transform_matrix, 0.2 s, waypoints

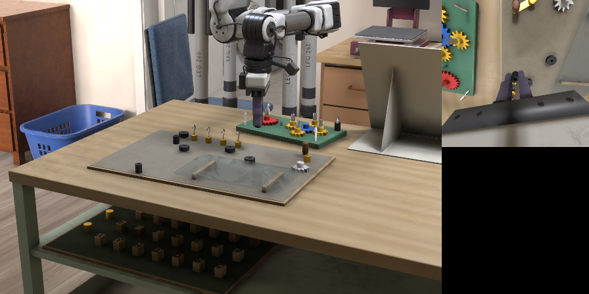R 744 256 88, 1 0 -100, 98 20 1, 14. Base. Camera 2374 796 604, -88 -34 -32, -36 93 -1
matrix: -0.205 0.979 0.006 0.744 0.979 0.205 -0.001 0.256 -0.002 0.006 -1.000 0.088; gripper: 0.014
base: 0.000 0.000 0.000

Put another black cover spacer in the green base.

matrix: -0.166 0.986 0.005 0.671 0.986 0.166 0.003 0.350 0.003 0.005 -1.000 0.086; gripper: 0.000
base: 0.000 0.001 0.000
